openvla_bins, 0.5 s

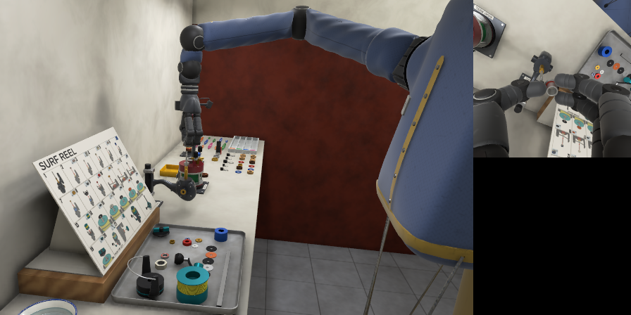R -166 -45 1307, -3 98 20, 40 19 -90, 12, tips 0 -20 159, 15 13 160, -15 15 160. Base. Camera 578, 7 -96 -27

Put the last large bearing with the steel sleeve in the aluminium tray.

176 204 66 131 180 145 0 128 129 127 128 128 128 128 127 127 128 128 128
